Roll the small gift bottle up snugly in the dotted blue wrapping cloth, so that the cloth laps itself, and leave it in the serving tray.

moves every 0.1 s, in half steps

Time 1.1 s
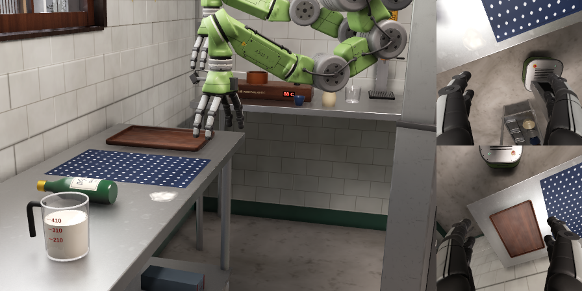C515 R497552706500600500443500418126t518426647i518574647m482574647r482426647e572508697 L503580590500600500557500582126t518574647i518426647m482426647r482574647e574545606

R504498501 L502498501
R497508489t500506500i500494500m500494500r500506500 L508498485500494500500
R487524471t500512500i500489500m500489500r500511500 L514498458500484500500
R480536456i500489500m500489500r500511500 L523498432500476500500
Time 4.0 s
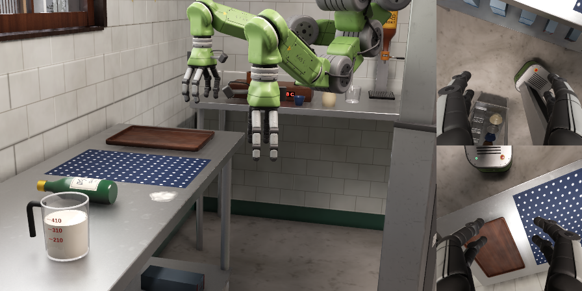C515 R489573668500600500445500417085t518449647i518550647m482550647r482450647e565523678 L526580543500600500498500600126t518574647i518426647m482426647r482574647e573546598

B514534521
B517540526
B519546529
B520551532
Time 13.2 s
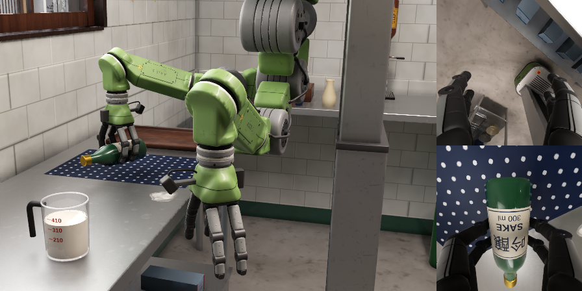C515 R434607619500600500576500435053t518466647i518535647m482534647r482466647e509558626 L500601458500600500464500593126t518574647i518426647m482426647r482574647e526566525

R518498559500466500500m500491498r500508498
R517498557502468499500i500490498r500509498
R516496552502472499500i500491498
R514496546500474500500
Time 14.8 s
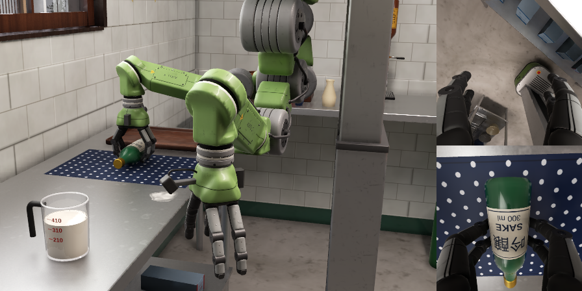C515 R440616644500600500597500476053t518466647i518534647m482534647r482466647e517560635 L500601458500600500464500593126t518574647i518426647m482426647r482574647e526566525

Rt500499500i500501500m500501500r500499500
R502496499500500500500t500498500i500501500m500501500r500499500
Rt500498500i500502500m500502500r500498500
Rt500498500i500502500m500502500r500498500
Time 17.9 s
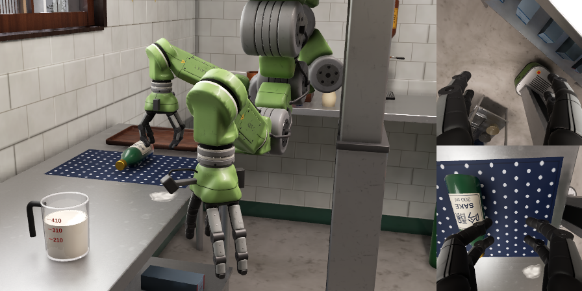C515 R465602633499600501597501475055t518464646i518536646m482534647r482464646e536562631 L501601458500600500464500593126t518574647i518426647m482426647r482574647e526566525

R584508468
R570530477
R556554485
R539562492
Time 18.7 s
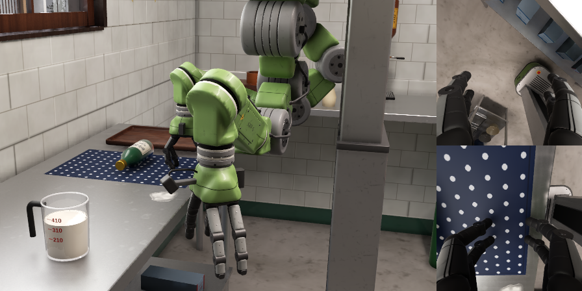C515 R480618628500600501597500475057t518464647i518536647m482536647r482464647e555574630 L500601458500600500464500593126t518574647i518426647m482426647r482574647e526566525

R502516501
R502510501
R502512501
hold
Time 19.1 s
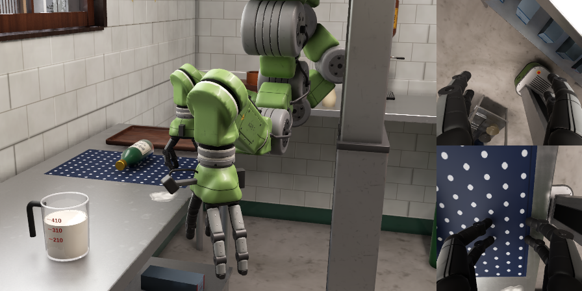C515 R480618628500600500597500476057t518464647i518536646m482536646r482464646e555574630 L501601458500600500464500593126t518574647i518426647m482426647r482574647e526566525

hold
R501510502t500503500i500497500m500498500r500503500
R499506502i500495500m500495500r500505500
R497506503i500498500m500498500r500502500
R495506504t500505499i500495500m500495500r500505500
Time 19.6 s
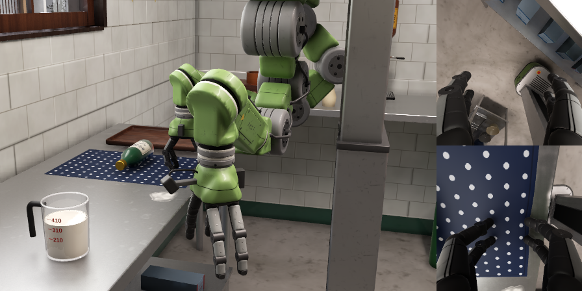C515 R480618628500600500597500476051t518466647i518533646m482533646r482467646e554574630 L500601458500600500464500593126t518574647i518426647m482426647r482574647e526566525

R495506504t500505499i500495500m500496500r500504500
R495506504t500505500r500504500
R497506503t500504500i500496500m500496500r500504500
R497504503t500504501i500496501m500496501r500504501
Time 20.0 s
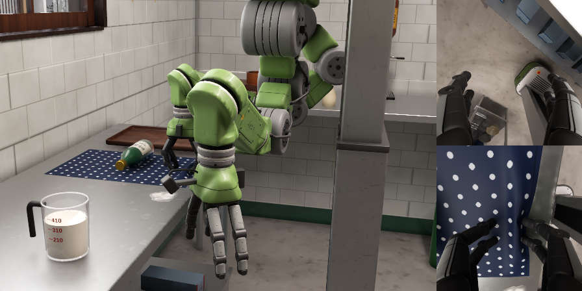C515 R478618629500600500597500476042t518472646i518529646m482530646r482471646e553574630 L501601458500600500464500593126t518574647i518426647m482426647r482574647e526566525

R495504504t500504501i500496501m500496501r500504501
R495506504t500505500i500496500m500496500r500504500
R495506504t500505500i500495500m500495500r500505500
R497506503t500506500i500495500m500495500r500505500
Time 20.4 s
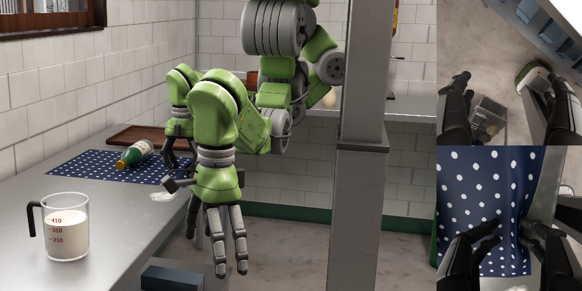C515 R477618629500600500597500476032t518477647i518525646m482526646r482476646e552574630 L501601458500600500464500593126t518574647i518426647m482426647r482574647e526566525

R497506503
R497506503t500505500i500496500m500496500r500504500
R497506503i500496500m500496500r500504500
R497506503t500505500i500496500m500496500r500504500
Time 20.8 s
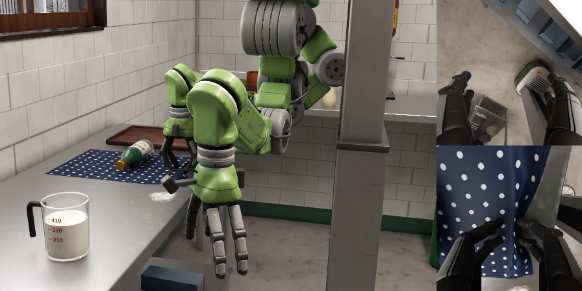C515 R476618629500600501597500476021t518484646i518520646m482521646r482482646e551574630 L500601458500600500464500593126t518574647i518426647m482426647r482574647e526566525

R497506503i500496500m500496500r500504500
R497504503t500504501i500496501m500494501r500504501
R497504503i500496501m500497501r500503501
R497506503t500504500i500496500m500496500r500504500
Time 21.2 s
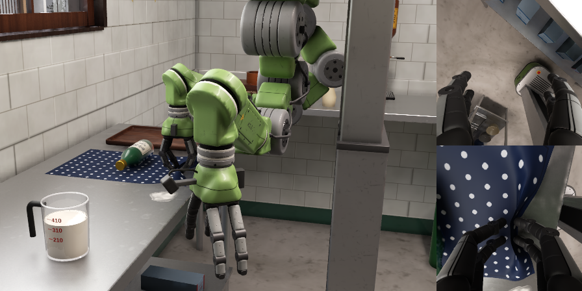C515 R475618629500600501597500476012t518488647i518516646m482516646r482486646e549574630 L500601458500600500464500593126t518574647i518426647m482426647r482574647e526566525

R497506503t500505500i500495500m500495500r500505500
R497506503t500505500i500495500r500505500
Rt500505500m500496500
Rt500505500i500495500m500496500r500504500
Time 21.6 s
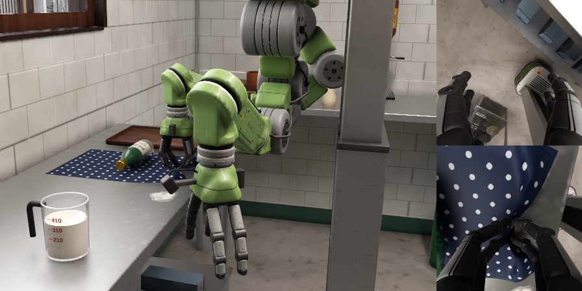C515 R474618630500600501597500476000t518495647i518510647m482510646r482492646e548574630 L500601458500600500464500593126t518574647i518426647m482426647r482574647e526566525

Rt500505500i500495500m500496500r500504500
R501504502t500500499i500497500m500496500r500504500
R497492503t500500499i500499499m500495500r500505500
R493480504m500494500r500506500
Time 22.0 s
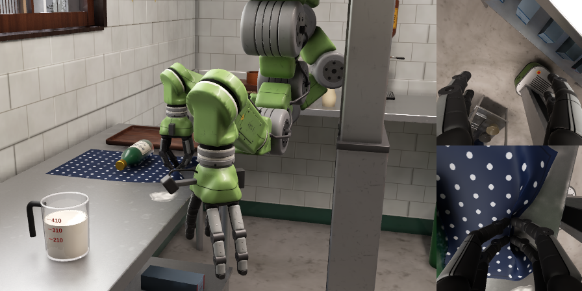C515 R473618630500600501597500476000t518495647i518510647m482509647r482493647e548574630 L500601458500600500464500593126t518574647i518426647m482426647r482574647e526566525

R489470503m500493499r500507499
R489464503m500491499
R489464503t500504499i500494498m500490496r500510496
R490468503t500509496i500486494m500483491r500517491
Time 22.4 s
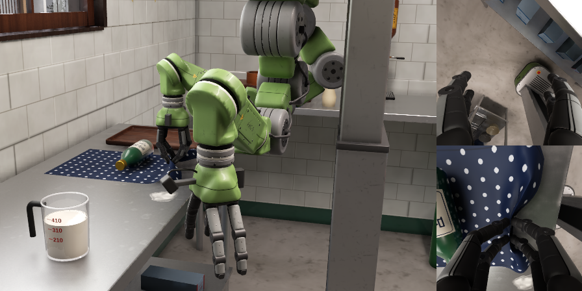C515 R470611631500600501597500476000t518495647i518510647m482508649r482493649e544570630 L500601458500600500464500593126t518574647i518426647m482426647r482574647e526566525

R494480502t500514493i500479490m500476486r500525486
Rt500514493i500478490m500475486r500526486
hold
hold
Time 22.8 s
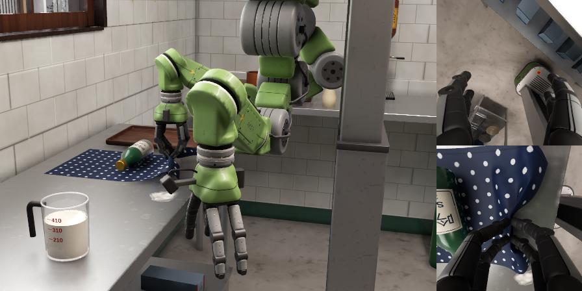C515 R470608631500600501597500476000t518495647i518510647m482509649r482494649e543568630 L500601458500600500464500593126t518574647i518426647m482426647r482574647e526566525

hold
hold
hold
hold
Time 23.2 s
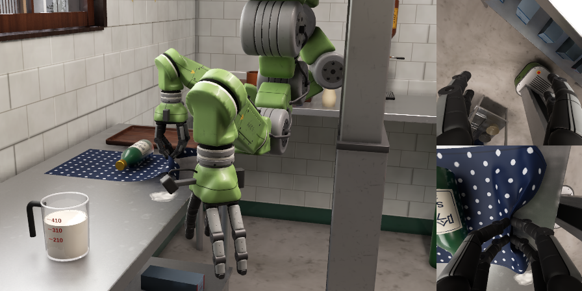C515 R470608631500600501597500476000t518495647i518510647m482509649r482494649e543568630 L500601458500600500464500593126t518574647i518426647m482426647r482574647e526566525

hold
hold
hold
hold
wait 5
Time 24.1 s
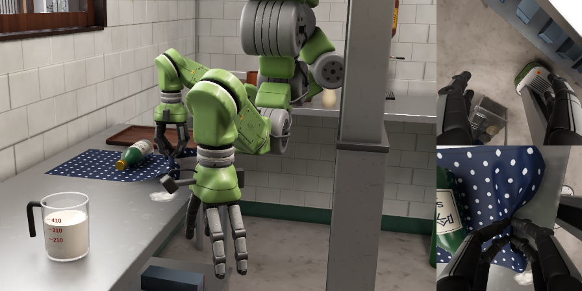C515 R470608631500600501597500476000t518495647i518510647m482509649r482494649e543568630 L500601458500600500464500593126t518574647i518426647m482426647r482574647e526566525

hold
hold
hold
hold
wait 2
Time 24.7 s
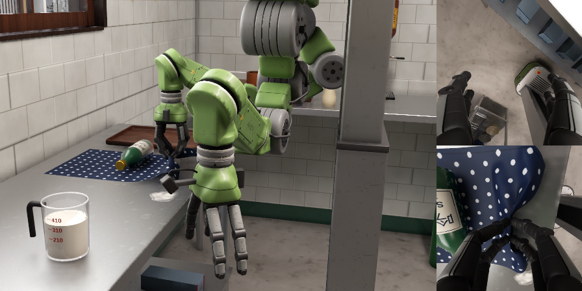C515 R470608631500600501597500476000t518495647i518510647m482509649r482494649e543568630 L500601458500600500464500593126t518574647i518426647m482426647r482574647e526566525

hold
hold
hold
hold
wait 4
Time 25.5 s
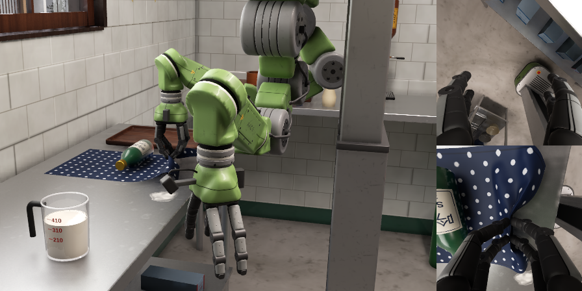C515 R470608631500600501597500476000t518495647i518510647m482509649r482494649e543568630 L500601458500600500464500593126t518574647i518426647m482426647r482574647e526566525

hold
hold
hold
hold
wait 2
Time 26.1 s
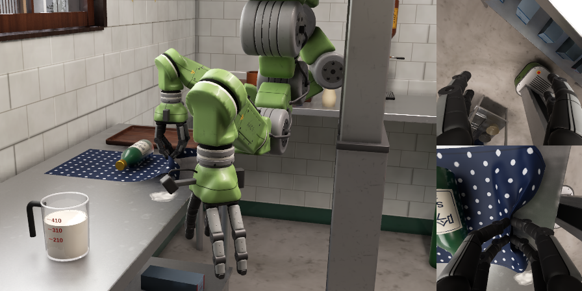C515 R470608631500600501597500476000t518495647i518510647m482509649r482494649e543568630 L500601458500600500464500593126t518574647i518426647m482426647r482574647e526566525

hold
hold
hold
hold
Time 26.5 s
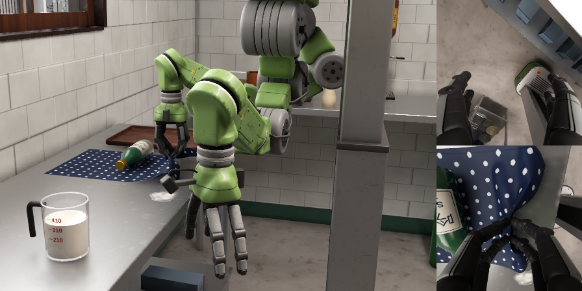C515 R470608631500600501597500476000t518495647i518510647m482509649r482494649e543568630 L500601458500600500464500593126t518574647i518426647m482426647r482574647e526566525

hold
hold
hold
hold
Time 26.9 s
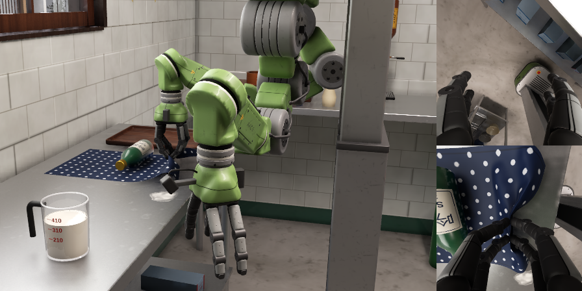C515 R470608631500600501597500476000t518495647i518510647m482509649r482494649e543568630 L500601458500600500464500593126t518574647i518426647m482426647r482574647e526566525

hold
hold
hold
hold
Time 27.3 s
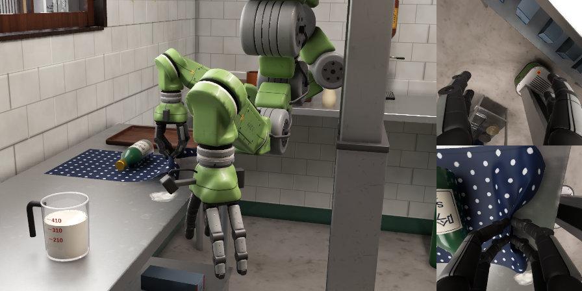C515 R470608631500600501597500476000t518495647i518510647m482509649r482494649e543568630 L500601458500600500464500593126t518574647i518426647m482426647r482574647e526566525

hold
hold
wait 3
R490482503
R477464507
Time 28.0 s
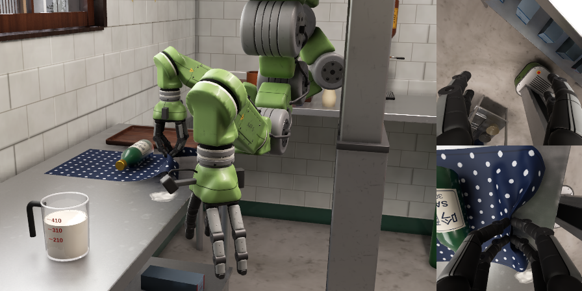C515 R468606631500600500597500476000t518495647i518510647m482509649r482494649e542567630 L500601458500600500464500593126t518574647i518426647m482426647r482574647e526566525

R467462510
R462468512
R452474514
R442480515
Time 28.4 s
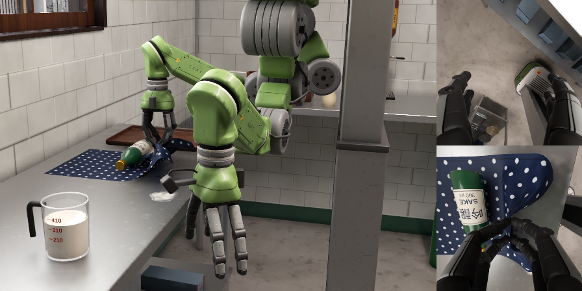C515 R458599634501600500597500476000t518495647i518510647m482509649r482494649e533562631 L500601458500600500464500593126t518574647i518426647m482426647r482574647e526566525

R434484518
R431486519
R431492519
R432498518e438482508
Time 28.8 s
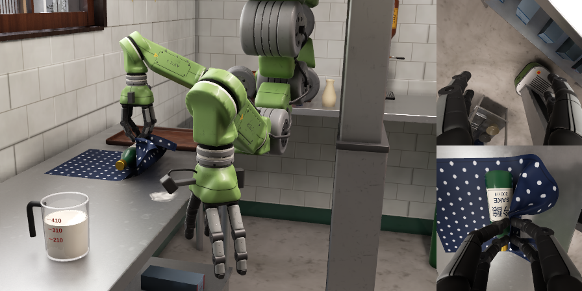C515 R443597637501600500597499476000t518495647i518510647m482509649r482494649e518558632 L500601458500600500464500593126t518574647i518426647m482426647r482574647e526566525

R434504518e442482509
R438510517
R444516515
R450522513
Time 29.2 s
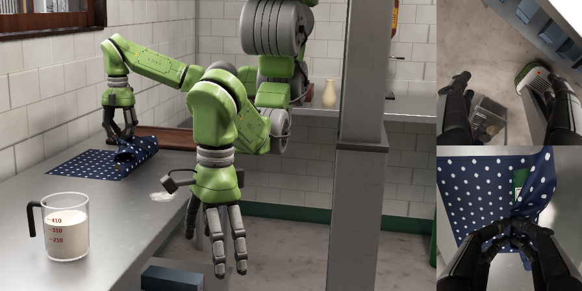C515 R429600641501600500597499476000t518495647i518510647m482509649r482494649e505555634 L500601458500600500464500593126t518574647i518426647m482426647r482574647e526566525

R458534513
R464542511
R469544509
R475540508
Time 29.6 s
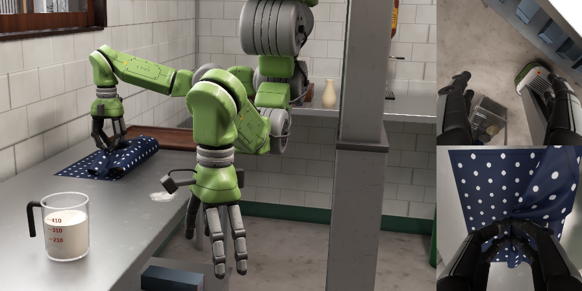C515 R421609643501600500597499476000t518495647i518510647m482509649r482494649e497557635 L500601458500600500464500593126t518574647i518426647m482426647r482574647e526566525

R479532506
R481524506
R485516505
R489510505
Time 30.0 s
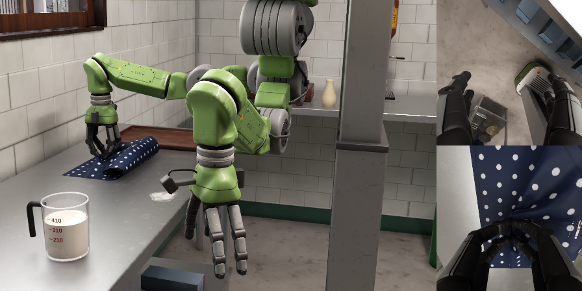C515 R417614644501600500597500476000t518495647i518510647m482509649r482494649e494558636 L500601458500600500464500593126t518574647i518426647m482426647r482574647e526566525

R495506504t500508495i500486493m500483491r500516491
Rt500495499i500499498m500498496r500500496
Rt500487500i500508500m500509498r500489498
Rt500486500i500511500m500511498r500487498
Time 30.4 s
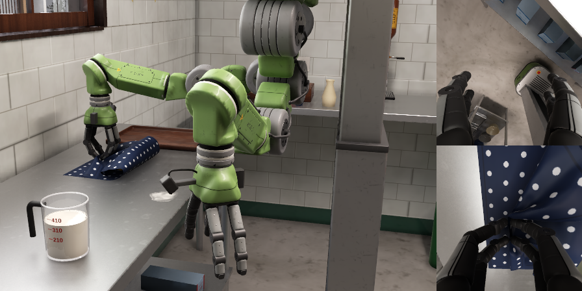C515 R416614644500600501597500476003t518491646i518509646m482509646r482492646e493558636 L500601458500600500464500593126t518574647i518426647m482426647r482574647e526566525

Rm500512500r500487500
Rt500496500i500505500m500506500r500493500
Rr500498500
hold
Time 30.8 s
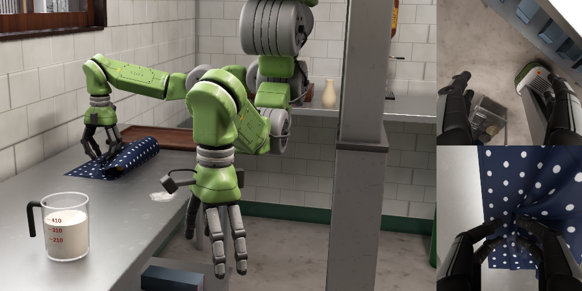C515 R416614644500600501597500476023t518481646i518519646m482520646r482480646e493558636 L500601458500600500464500593126t518574647i518426647m482426647r482574647e526566525

hold
hold
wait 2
R501474504502500512500
R502450508505500524500
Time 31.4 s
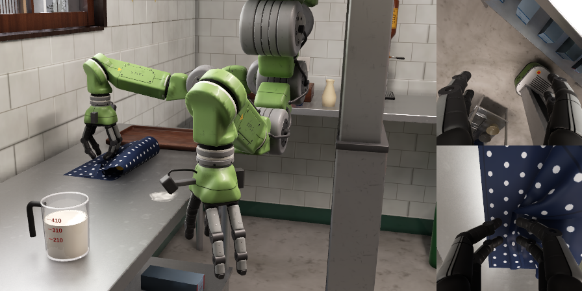C515 R416612644497600501597504476023t518481646i518519646m482520646r482481646e495559636 L500601458500600500464500593126t518574647i518426647m482426647r482574647e526566525

R507444510506500527500 L502498501
R512452511507500529500
R516460512507500531500
R520466511507500531500
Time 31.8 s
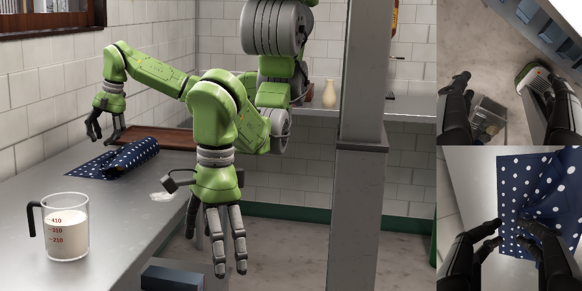C515 R417601647474596506594526476023t518481646i518519646m482520646r482481646e506565635 L500601458500600500464500593126t518574647i518426647m482426647r482574647e526566525

R533470505507500531500
R546474499508500533500
R555478496508500533500
R561482494508500533500
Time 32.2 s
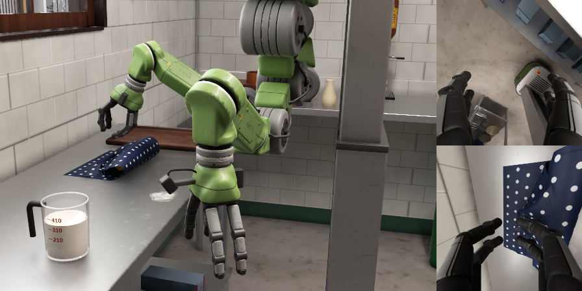C515 R425595647451587512584550479023t518481646i518519646m482520646r482481646e525575633 L500601458500600500464500593126t518574647i518426647m482426647r482574647e526566525

R558490493507500531500
R550496491509500531500
R541502492509500531500
R538506493507500529500
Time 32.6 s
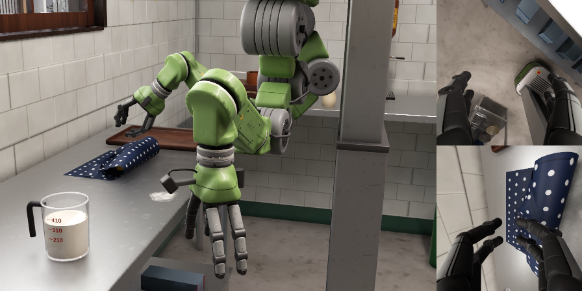C515 R436593645433572517570570483023t518481646i518519646m482520646r482481646e547583631 L500601458500600500464500593126t518574647i518426647m482426647r482574647e526566525

R533510492506500527500
R527512494505500524500
R518508497503500516500
hold
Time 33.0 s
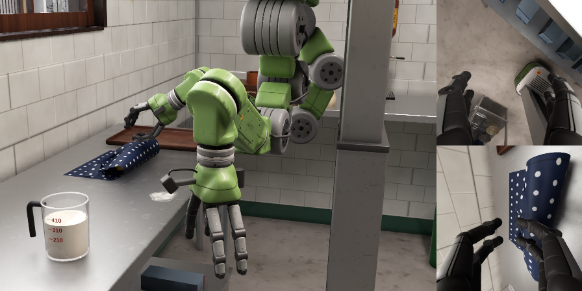C515 R441595644422559519557581485023t518481646i518519646m482520646r482481646e562586630 L500601458500600500464500593126t518574647i518426647m482426647r482574647e526566525

R500500500
hold
hold
hold
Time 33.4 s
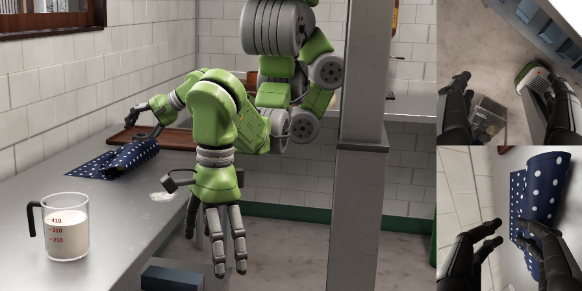C515 R441595644421558519557581485023t518481646i518519646m482520646r482481646e562586630 L500601458500600500464500593126t518574647i518426647m482426647r482574647e526566525

R502508501
R504518501
R506522498
R506522498502500499500
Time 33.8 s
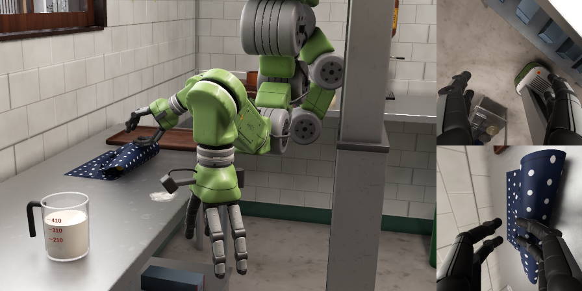C515 R442599643421559520557581485023t518481646i518519646m482520646r482481646e564587630 L500601458500600500464500593126t518574647i518426647m482426647r482574647e526566525

R504520501
R501518502
R487508504
R473502508i500501501m500501501
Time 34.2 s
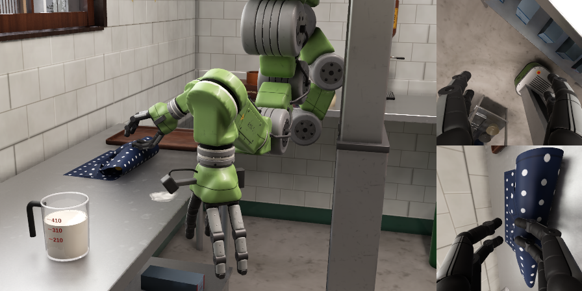C515 R440601644421558520557581486020t518481646i518517645m482517645r482481646e564587630 L500601458500600500464500593126t518574647i518426647m482426647r482574647e526566525

R460500512i500503502m500502502r500500501
R452498513m500503502
R444500515m500504502
R440502516i500505501
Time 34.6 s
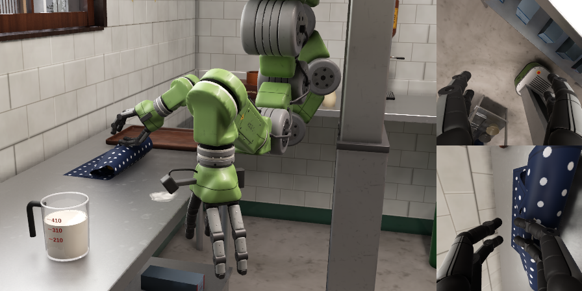C515 R429600647421558520557581486020t518481646i518516646m482516646r482480647e553588630 L500601458500600500464500593126t518574647i518426647m482426647r482574647e526566525

R438508517m500505502
R438514517i500506501m500506502
R439516519i500507501
R441516518m500507501
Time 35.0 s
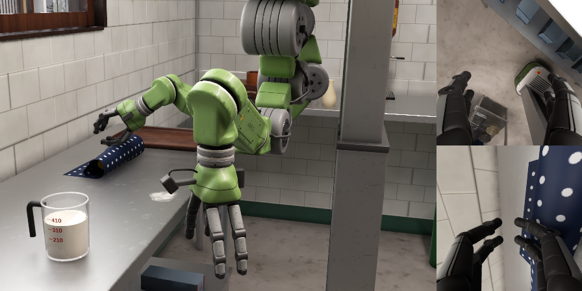C515 R416601650422559520557581486021t518481646i518517646m482517647r482480647e539587631 L500601458500600500464500593126t518574647i518426647m482426647r482574647e526566525

R446518514i500507501
R452518513
R460518512m500505500
R469516509i500504501m500504500
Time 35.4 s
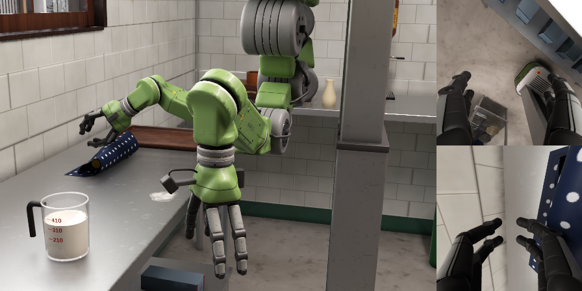C515 R405602653422559520558581486024t518481646i518521647m482520647r482480647e529586633 L500601458500600500464500593126t518574647i518426647m482426647r482574647e526566525

R483502507
R497482503m500503500
R510464499i500499500m500501500
R522458496i500497499m500497499
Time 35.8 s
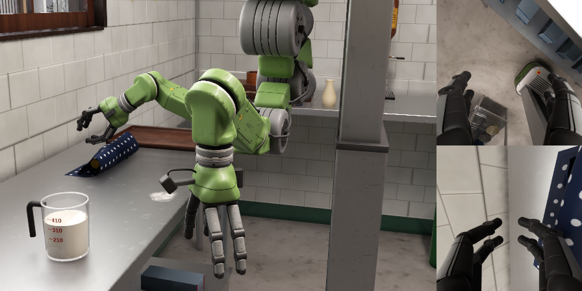C515 R405598653422559520557581486026t518481646i518523648m482523647r482481647e527585633 L500601458500600500464500593126t518574647i518426647m482426647r482574647e526566525

R545462491i500496499m500496499
R565472487
R564484485
R557496487
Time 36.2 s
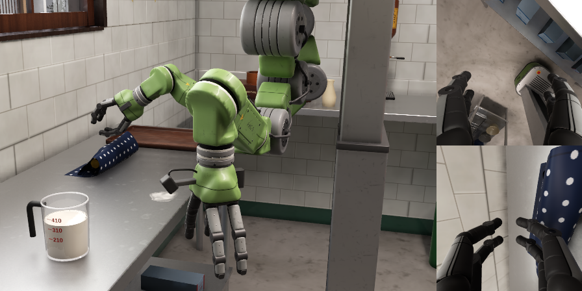C515 R417593650421558520557581486023t518481647i518520647m482520646r482480647e536586632 L500601458500600500464500593126t518574647i518426647m482426647r482574647e526566525

R549508489
R539512490
R522510496
R508504500
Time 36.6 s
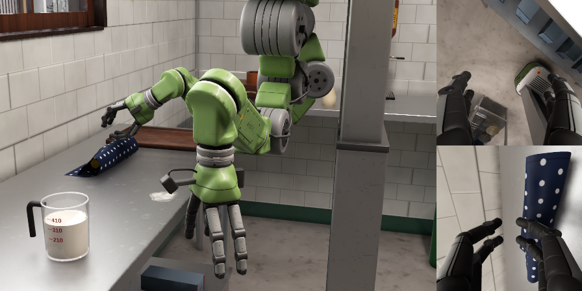C515 R424595648421559520557581486023t518481647i518520647m482520646r482481647e544587631 L500601458500600500464500593126t518574647i518426647m482426647r482574647e526566525

hold
hold
R504508501
R506518500498500499500
R506522500
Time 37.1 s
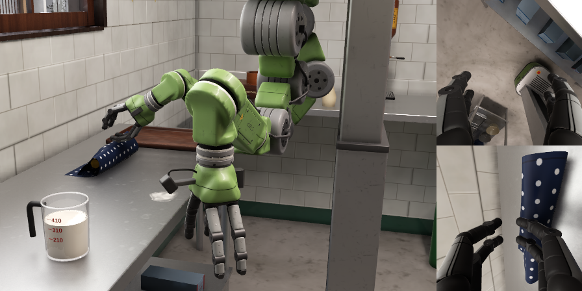C515 R424597648422559520557581486023t518481647i518520647m482520646r482481647e545587631 L500601458500600500464500593126t518574647i518426647m482426647r482574647e526566525

R506520500
R504518501
R500516500
R490510503
